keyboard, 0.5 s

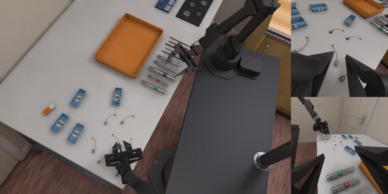R 208 1064 657, -75 23 -62, -65 -38 65, 66. L -9 1162 331, -16 65 74, 98 -1 22, 26. Camera 1226, 8 90 43, 100 -8 0

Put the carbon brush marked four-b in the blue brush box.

L> d1 f24 s8 k3 q3 l1
